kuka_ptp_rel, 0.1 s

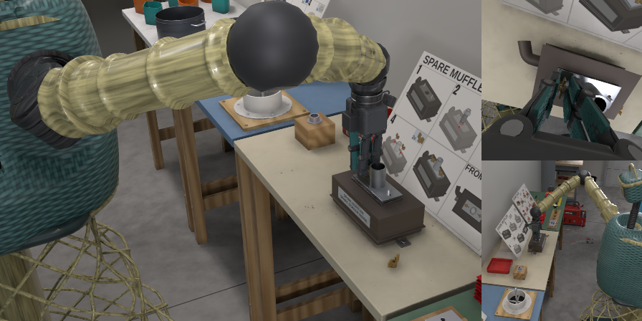R joints 130 54 38 114 -76 -65 -133, 667 -332 114, 1 0 -100, 0 -100 0, 17. Torso joints 662. Base. Camera 44 -1319 812, 28 82 -50, 93 -37 -7

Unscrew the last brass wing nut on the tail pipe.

PTP_REL {A1 0.06, A2 -0.08, A3 -0.06, A4 -0.01, A5 0.08, A6 0.04, A7 0.68}
GRIP(17.7)
